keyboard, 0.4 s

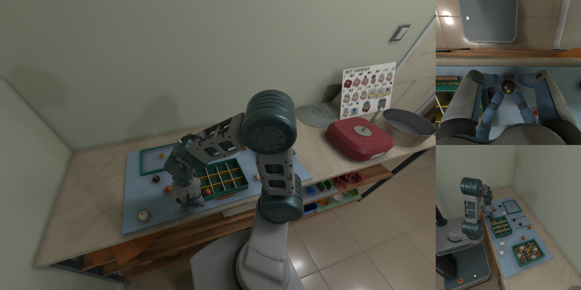R -113 663 313, 0 100 0, -89 0 46, 36, tips 0 -27 157, 28 0 157, 0 27 158, -27 0 157. Base. Camera 705, 0 73 69, 100 0 0

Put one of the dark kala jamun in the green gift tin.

> x8 thumb 0 4 0 index -5 0 0 middle 0 -5 0 ring 4 0 0
